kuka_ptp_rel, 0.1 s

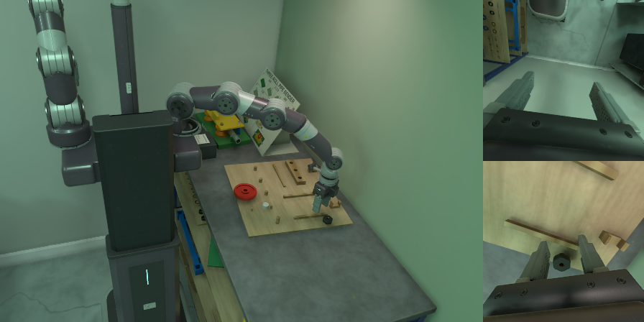R joints 118 78 11 39 0 52 36, -197 -673 56, 1 1 -100, 45 -89 -1, 49. L joints 4 7 7 114 0 53 -4, 381 207 368, 0 0 -100, 0 100 0, 94. Torso joints 900. Base. Camera -1189 77 1082, 76 -31 -58, -32 -94 8

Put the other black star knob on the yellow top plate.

R: PTP_REL {A1 -0.14, A2 -0.20, A3 0.15, A4 0.19, A5 -0.09, A6 -0.16, A7 0.20}
L: PTP_REL {A1 -0.07, A2 0.35, A3 -0.02, A4 -0.33, A5 -0.02, A6 0.08, A7 0.08}
SET_base({forward -17.1, left -0.6, turn_left 0.02})
